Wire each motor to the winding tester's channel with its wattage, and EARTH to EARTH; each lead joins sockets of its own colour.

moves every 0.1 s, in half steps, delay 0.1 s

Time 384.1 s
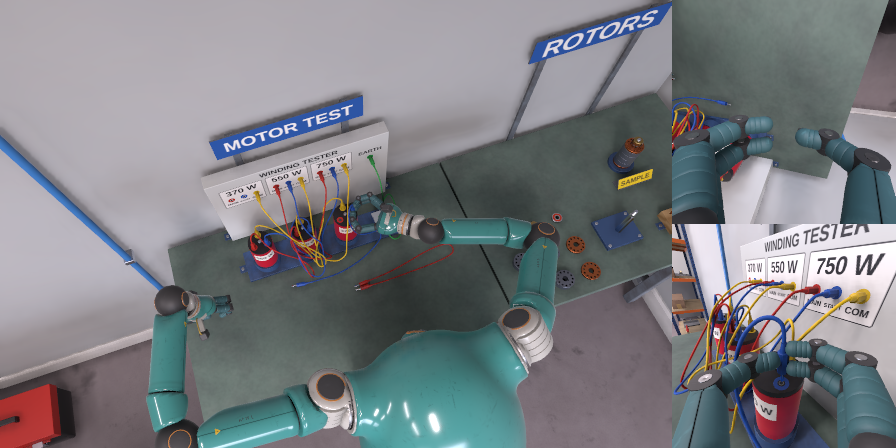C564 R492842423408511537536489593004t500488630i512509631m488509631e621839394 L402840347516597515407520471022t500520629i512481630m488481630e406783264

R500512500
R500512500
R500512500
R502512500t500518487i500485491m500482489
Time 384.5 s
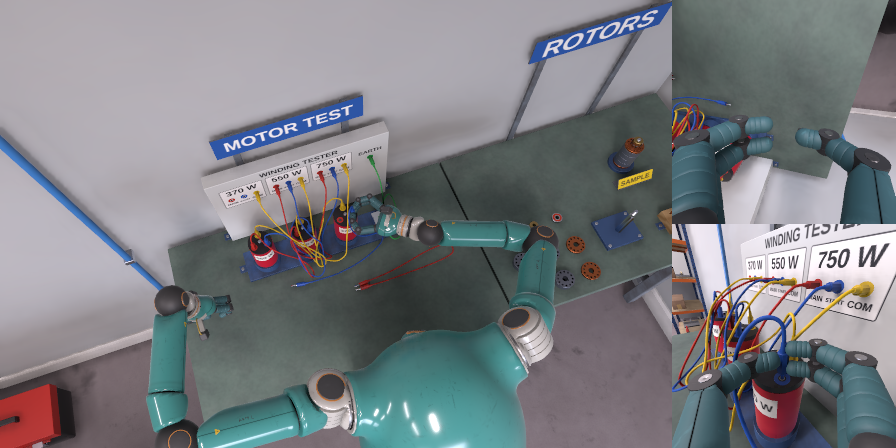C564 R492844423408510537536489593004t500488630i512509631m488509632e620841393 L402840347516597515407520471022t500520629i512481630m488481630e406783264

Rt500520484i500484489m500480487
Rt500522483i500482488m500479486
hold
hold
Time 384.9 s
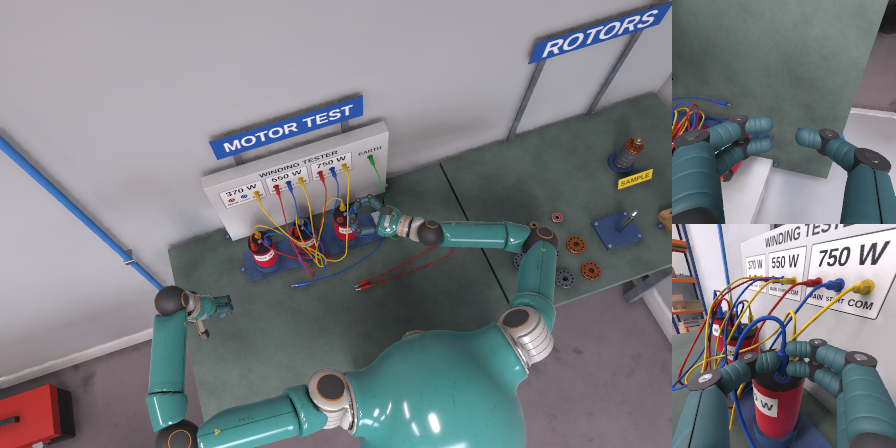C564 R492844423408510537536489593004t500488630i512509631m488509632e620842393 L402840347516597515407520471022t500520629i512481630m488481630e406783264

hold
hold
hold
R500512500
R500518500
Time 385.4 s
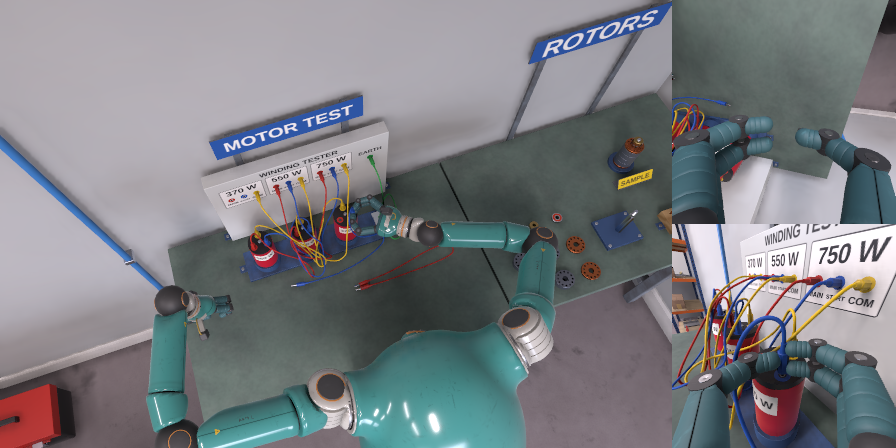C564 R492845423408510537536489593004t500488630i512509631m488509632e620843393 L402840347516597515407520471022t500520629i512481630m488481630e406783264

R502522500
R502524502
R502524502
R502522502496500498500
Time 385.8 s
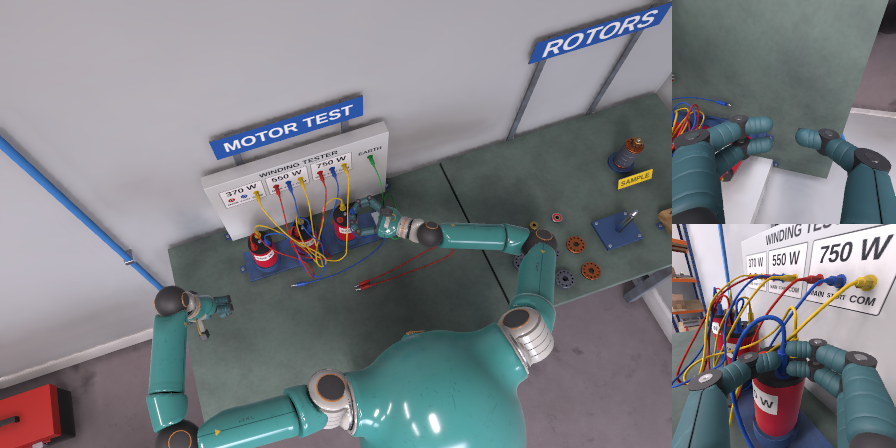C564 R492846422408509537536488593004t500488630i512509631m488509632e620844392 L402840347516597515407520471022t500520629i512481630m488481630e406783264

hold
hold
R502508500
R502502500
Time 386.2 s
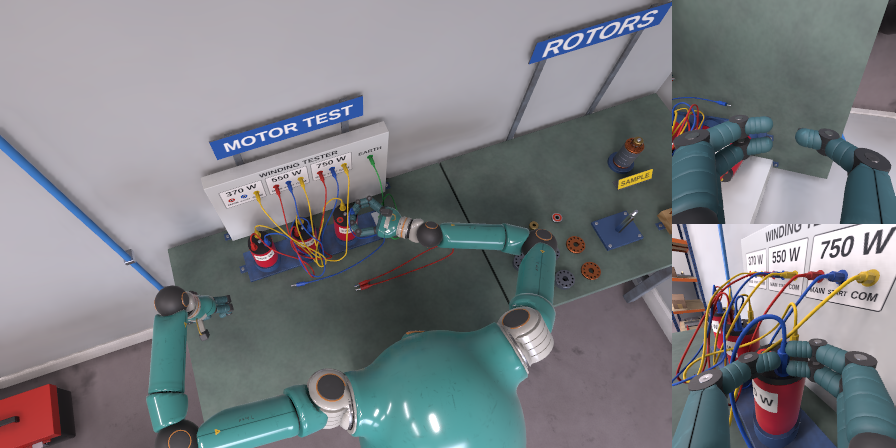C564 R492847423408510537536489593004t500488630i512509631m488509632e620844392 L402840347516597515407520471022t500520629i512481630m488481630e406783264

R502500500
R502498500
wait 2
R502498500
hold
